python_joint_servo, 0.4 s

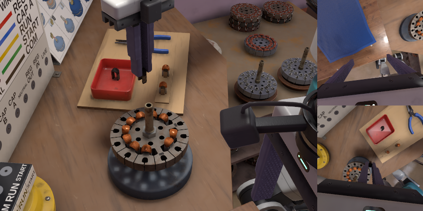R joints 128 24 -115 78 -55 91 -73, 503 -144 950, 0 0 -100, -87 -49 0, 14. L joints -26 134 49 97 130 -97 38, 406 285 1007, 0 0 -100, 0 -100 0, 128. Torso joints 194. Camera 584 450 1401, -14 -72 -68, -98 19 0
right.servo_j([2.238, 0.416, -2.009, 1.353, -0.954, 1.586, -1.271])
right.gripper.move(0.014)
left.servo_j([-0.456, 2.338, 0.854, 1.689, 2.275, -1.694, 0.657])
left.gripper.move(0.128)
torso.move(0.194)

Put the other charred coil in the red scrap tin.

right.servo_j([2.157, 0.537, -2.039, 1.265, -1.054, 1.598, -1.668])
right.gripper.move(0.000)
left.servo_j([-0.456, 2.338, 0.854, 1.690, 2.275, -1.693, 0.657])
